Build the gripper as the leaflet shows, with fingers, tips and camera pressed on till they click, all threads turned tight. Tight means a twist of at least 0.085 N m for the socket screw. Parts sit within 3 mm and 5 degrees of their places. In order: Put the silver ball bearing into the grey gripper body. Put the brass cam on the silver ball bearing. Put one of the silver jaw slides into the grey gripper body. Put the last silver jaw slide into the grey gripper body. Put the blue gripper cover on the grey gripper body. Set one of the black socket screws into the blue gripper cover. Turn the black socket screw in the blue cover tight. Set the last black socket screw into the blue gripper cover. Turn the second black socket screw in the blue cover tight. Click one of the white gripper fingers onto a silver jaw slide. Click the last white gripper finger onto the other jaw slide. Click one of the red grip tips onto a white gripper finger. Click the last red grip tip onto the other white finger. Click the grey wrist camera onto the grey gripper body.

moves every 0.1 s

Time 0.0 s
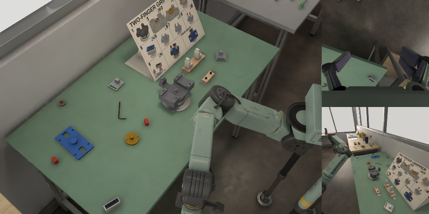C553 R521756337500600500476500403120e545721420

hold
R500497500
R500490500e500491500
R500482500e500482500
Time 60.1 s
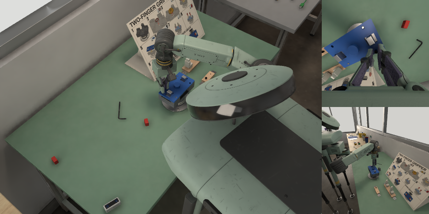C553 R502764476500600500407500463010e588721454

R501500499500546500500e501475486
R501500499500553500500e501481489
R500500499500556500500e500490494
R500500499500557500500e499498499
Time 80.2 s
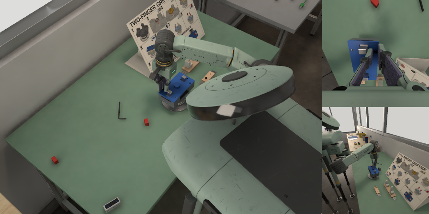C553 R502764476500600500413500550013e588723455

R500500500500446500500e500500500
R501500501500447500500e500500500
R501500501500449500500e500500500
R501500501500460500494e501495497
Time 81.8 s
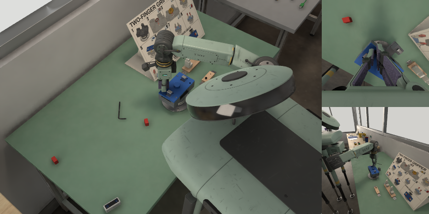C553 R502764475500600500502500600006e588714450

R500500500500508500500
R501500500500473500507
R501500500500454500500
R501500501500447500500e498517510
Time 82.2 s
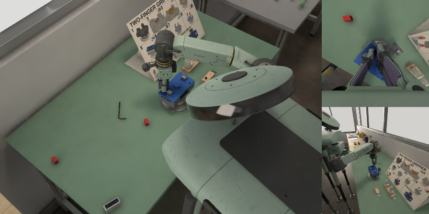C553 R502764475500600500480500598009e588721453

R500501501500445500500e498510506
R500500501500445500500e498500501
R500500500500446499500e499500501
R500500500500445500500e499499500
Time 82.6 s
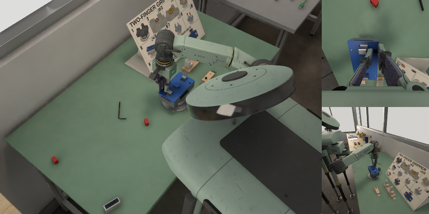C553 R502764476500600500414500551013e588723455

R500500500500445500500e500498499
R501500501500447500500e499501501
R501500501500449500500e500498499
R500500501500457500500e500498499
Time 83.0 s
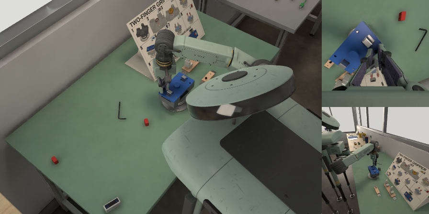C553 R502764476500600500404500473013e588723455

R500500500500474500500
R500500500500491500500
hold
hold
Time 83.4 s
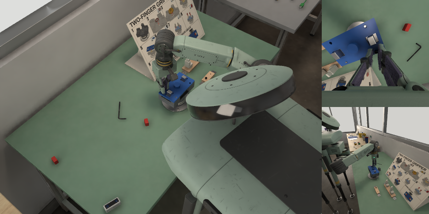C553 R502764476500600500413500451013e588723455

R500500500500519500494
R500500499500538500500
R500500499500549500500
R501500499500553500500e501483490
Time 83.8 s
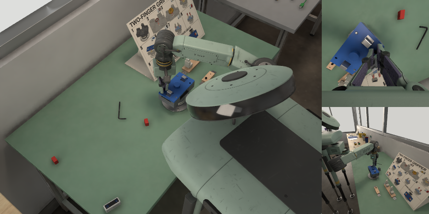C553 R502764476500600500400500497007e588717452

R501500499500554500500e500488493
R501500499500555500500e500497498
R500500499500555500497e500504502
R500500499500555500500e499499500
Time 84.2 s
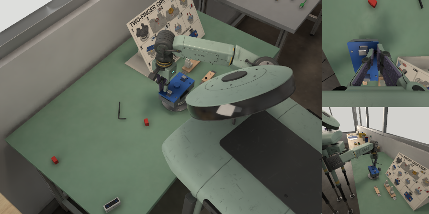C553 R502765476500600500430500571007e588715450

R500500499500556500500e499499500
R500500499500555500500e499497499
R500499500500551500500e499500501
R500499500500540500500
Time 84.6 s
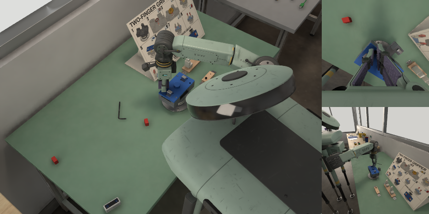C553 R502765475500600500503500600007e588714450

R500499500499508500500
R501499500500473500506
R501499500500453500500
R501500500500447500500
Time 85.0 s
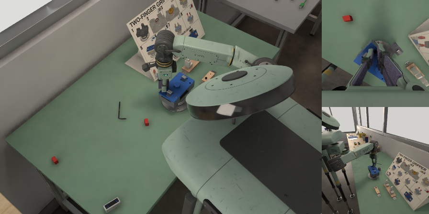C553 R502764475500600500480500598012e588719453

R500501501500445500500e497514508
R499501501500444499500e499504503
R500499500500445499500e499499501
R500500500500446500500e500498499
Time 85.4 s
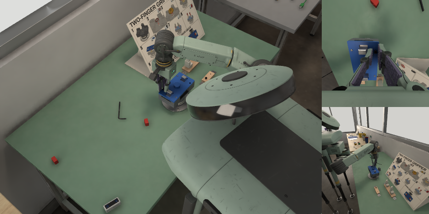C553 R502764476500600500414500551013e588723455

R501500500500445500500e500501500
R501500500500446500500e500499499
R500500501500450500500e501501500
R500500501500460500494e501495497
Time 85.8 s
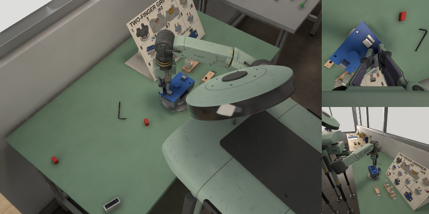C553 R502764476500600500404500473013e588723455

R500500500500492500500e501484492
R501500500500527500500
R501500499500546500500
R501500499500554500500e500488493
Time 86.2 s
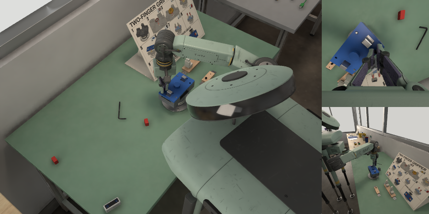C553 R502764476500600500400500496006e588715451

R500500499500555500500e500499499
R500500499500556500500e499497499
R500500499500556500500e499499500
R500500500500554500500e499498499
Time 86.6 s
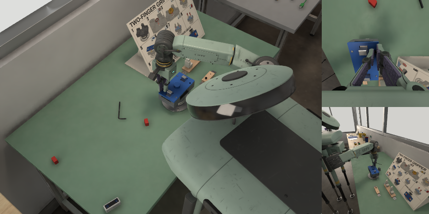C553 R502764475500600500423500563006e588714450

R500500500500556500500e499499500
R500500500500554500500e499504503
R500500500500551500500e499500501
R500500500500540500500e499504503
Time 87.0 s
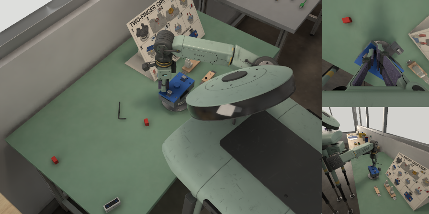C553 R502764475500600500503500600006e588714450

R500500500500507500500
R501500500500472500507
R501500500500454500500e499518509
R501500501500448500500e499516508
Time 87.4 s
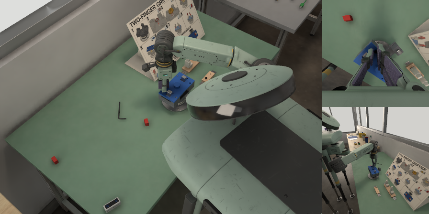C553 R502764475500600500489500599009e588721454

R500501501500446500500e498508505
R500501501500445500500e498500501
R500500500500444499500e499501501
R500500500500445500500e500498499
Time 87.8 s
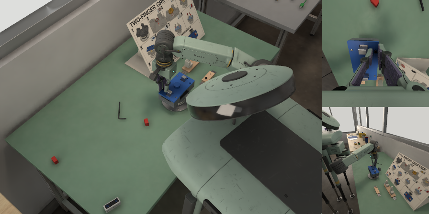C553 R502765476500600500414500551013e588723455

R500500500500445500500e500500500
R501500500500446500500e499499500
R500500501500451500500e500500500
R501500501500460500494e500495497
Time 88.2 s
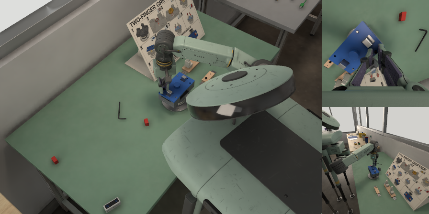C553 R502765476500600500404500473013e588723455

R501500500500493500500
R500500500500527500500
R500500499500546500500e500475487
R501500499500554500500e500485492
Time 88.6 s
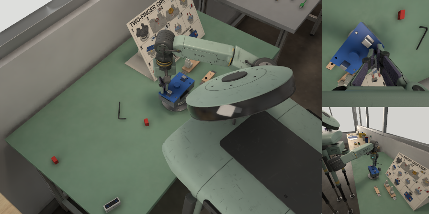C553 R502765476500600500400500497006e588716451

R501500499500555500500e500495497
R500500499500555500500e500498499
R500500499500556500500e499499500
R500500499500555500500e499501501
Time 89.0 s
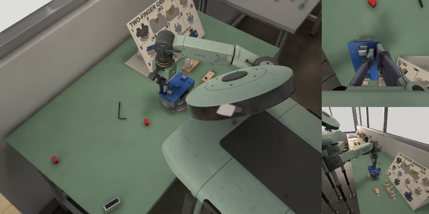C553 R502765475500600500431500572006e588715450

R500500500500554500500e499501501
R500500500500554500500e499500501
R500500500500550500500e499498500
R500500500500544500500e499497499
